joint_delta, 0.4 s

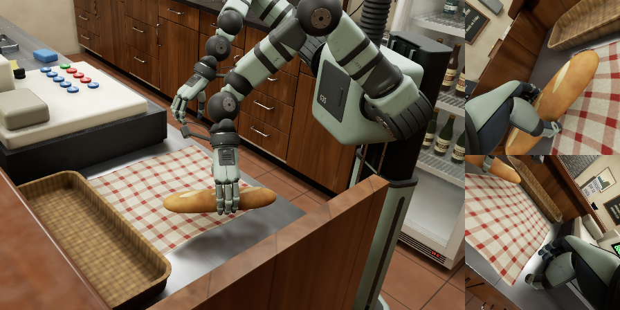R joints 134 36 55 121 46 5 -31, 485 -108 102, -1 1 -100, 91 41 0, 41, tips 13 12 104, 18 66 105, 3 67 105, -10 67 102. L joints 140 -13 17 102 48 -35 74, 489 216 60, -2 2 -100, -15 -99 -2, 54, tips 13 -7 104, 18 -73 105, 3 -73 105, -11 -74 102. Torso joints 709. Base. Camera 721 949 632, -28 -81 -51, -96 29 7

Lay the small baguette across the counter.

R500500500500500500500501t499500500i500500500m500500500r500500500 L493509591499502656314485t500487500i500508500m500504500r500502500 B500500500
